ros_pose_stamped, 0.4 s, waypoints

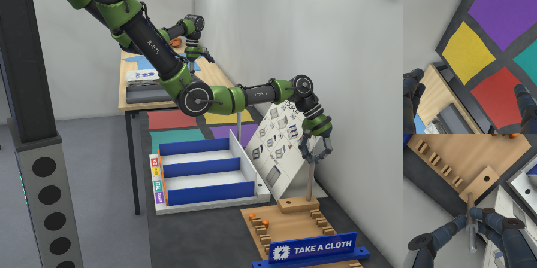R 659 -379 194, 0 0 -100, -50 86 0, 4, tips 0 -12 144, 12 8 146, -12 11 146. L 714 437 294, 47 16 -87, -82 -27 -50, 126, tips 0 75 145, 12 -74 147, -12 -74 147. Base. Camera -207 -1196 795, 44 80 -41, 87 -49 -2
right_pose: {position: {x: 0.6591, y: -0.3794, z: 0.1942}, orientation: {x: 0.260, y: -0.966, z: 0.000, w: 0.001}}
right_gripper: {position: 0.0038}
right_thumb: {thumb_x: 0.0000, thumb_y: -0.0117, thumb_z: 0.1443}
right_index: {index_x: 0.0115, index_y: 0.0075, index_z: 0.1458}
right_middle: {middle_x: -0.0115, middle_y: 0.0108, middle_z: 0.1461}
left_pose: {position: {x: 0.7144, y: 0.4375, z: 0.2941}, orientation: {x: -0.782, y: 0.567, z: -0.152, w: 0.209}}
left_gripper: {position: 0.1261}
left_thumb: {thumb_x: 0.0000, thumb_y: 0.0752, thumb_z: 0.1454}
left_index: {index_x: 0.0115, index_y: -0.0741, index_z: 0.1465}
left_middle: {middle_x: -0.0115, middle_y: -0.0741, middle_z: 0.1465}
base: {forward: 0.0000, left: 0.0000, turn_left: 0.000}

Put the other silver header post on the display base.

right_pose: {position: {x: 0.6594, y: -0.3788, z: 0.1971}, orientation: {x: 0.260, y: -0.966, z: 0.000, w: 0.000}}
right_gripper: {position: 0.0000}
right_thumb: {thumb_x: 0.0000, thumb_y: 0.0035, thumb_z: 0.1374}
right_index: {index_x: 0.0115, index_y: -0.0039, index_z: 0.1405}
right_middle: {middle_x: -0.0115, middle_y: -0.0013, middle_z: 0.1402}
left_pose: {position: {x: 0.7143, y: 0.4374, z: 0.2943}, orientation: {x: -0.782, y: 0.567, z: -0.152, w: 0.209}}
